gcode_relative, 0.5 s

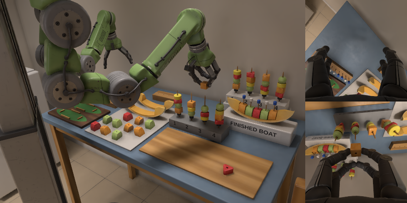R 552 -126 221, 36 18 -92, -45 89 0, 20, tips 18 -18 146, 18 18 146, -18 6 142, -18 -7 142. L 363 479 175, 15 14 -98, 94 -31 10, 126, tips 18 74 147, 18 -74 147, -18 -74 147, -18 74 147. Base. Camera 37 -910 583, 31 85 -43, 92 -38 -8

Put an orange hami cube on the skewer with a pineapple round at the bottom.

T1 G91 G1 X0.6 Y-1.1 Z-26.5 A-0.1 B0.1 C0.0 S5.1
